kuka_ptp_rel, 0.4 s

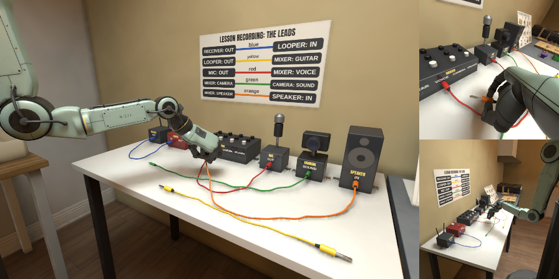R joints 45 0 97 -6 -57 46, 468 -359 55, 36 12 -92, 15 -99 -7, 2, tips 23 40 129, 27 66 130, 8 54 75, -14 52 68. Torso joints 742. Base. Camera -259 -622 375, 90 31 -30, 32 -95 -1

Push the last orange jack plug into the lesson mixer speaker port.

PTP_REL {A1 -4.05, A2 8.31, A3 -10.49, A4 -13.31, A5 -3.73, A6 22.50}
GRIP(0.0)
